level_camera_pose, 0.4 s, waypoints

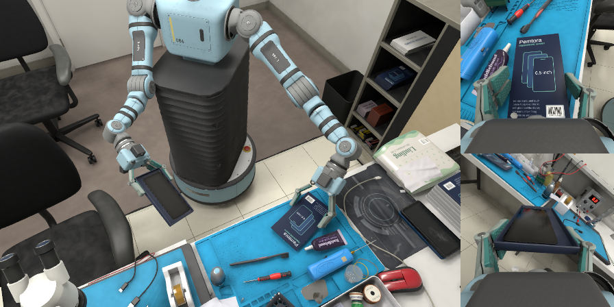R -248 813 509, 62 31 -72, -55 -49 -68, 96. L 221 861 437, -50 65 -58, -68 12 72, 97. Camera 882, -1 79 62, 100 2 0
R438703377562531428445451432096 L555715359450565442432512572097

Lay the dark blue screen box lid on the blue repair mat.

R438704377566523428437464431087 L555709359451565442432512572111
